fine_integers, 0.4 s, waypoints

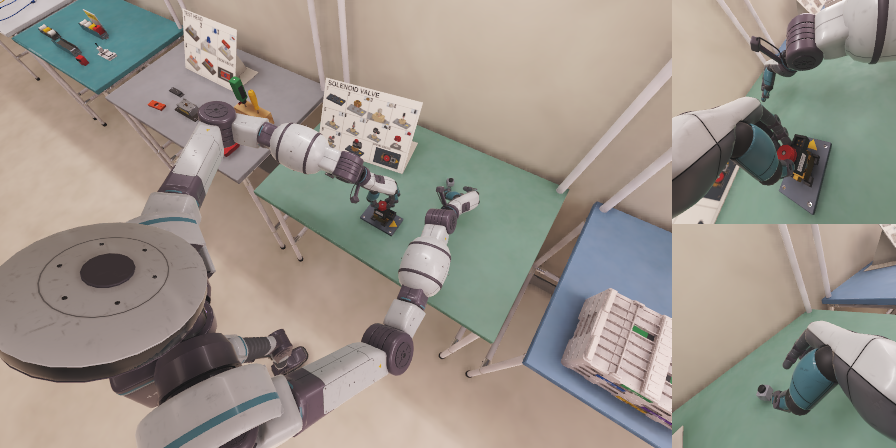R 976 142 928, 40 71 -58, 87 -48 0, 28, tips 21 25 153, 22 91 155, 9 54 93. L 683 227 969, -1 2 -100, -94 34 1, 23, tips 22 -37 153, 33 -81 154, 9 -81 154. Base. Camera 298 -295 1996, 17 46 -87, 87 -49 -9
97590,14227,92819,-21044,-12419,-10879,2755,2094,2462,15287,2195,9081,15467,895,5432,9267,68308,22660,96917,-17994,25695,305,2348,2191,-3725,15255,3319,-8109,15433,874,-8116,15356,0,0,0

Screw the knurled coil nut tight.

97587,14198,92671,-21054,-12411,-10861,2761,2102,2442,15289,2144,9072,15457,893,5432,9276,68435,22641,96878,-10880,29489,93,842,2260,-4938,14940,3254,-7621,15322,912,-7697,15188,-11,4,-1
